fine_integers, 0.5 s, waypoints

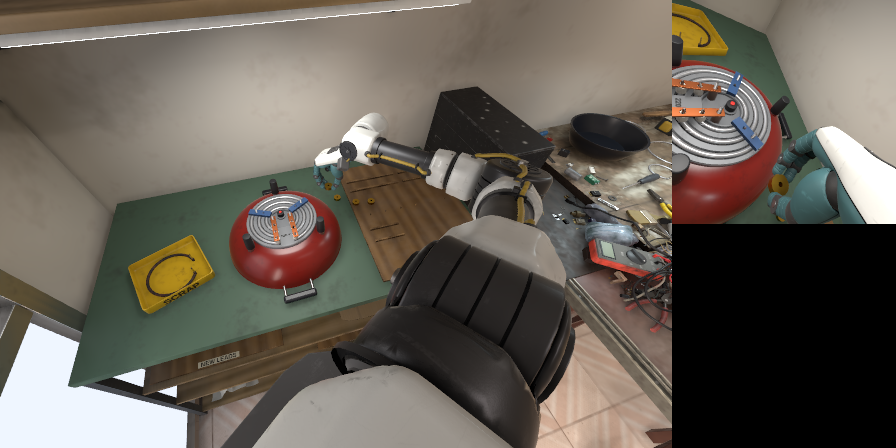R 433 -519 170, 0 -1 -100, 98 21 0, 17, tips 15 31 124, 24 63 125, 6 64 125, -10 42 56, -22 42 51. Base. Head -51 51. Camera 38 -66 732, 40 -49 -78, -78 -63 0
43298,-51916,17004,19771,24371,-72,1734,1532,3127,12426,2382,6336,12524,633,6386,12515,-1011,4216,5607,-2184,4188,5084,0,0,0,-8902,8883

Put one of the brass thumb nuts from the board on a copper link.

46582,-43099,17534,11566,29236,19,244,1561,4069,12139,2253,5966,12419,618,5844,12318,-1058,4167,5660,-2117,4104,5148,13,-23,1,-8898,8883
